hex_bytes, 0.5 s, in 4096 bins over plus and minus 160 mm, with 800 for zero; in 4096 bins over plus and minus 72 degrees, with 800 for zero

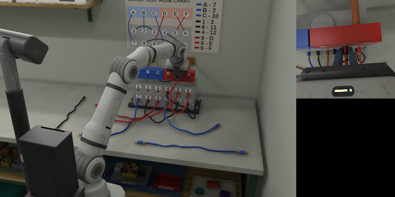R 152 668 1634, 10 87 48, 98 1 -22, 15. Base. Camera 1739, 0 44 90, 100 1 0

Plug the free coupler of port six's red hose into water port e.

7678007AD7F9809806E61804800800
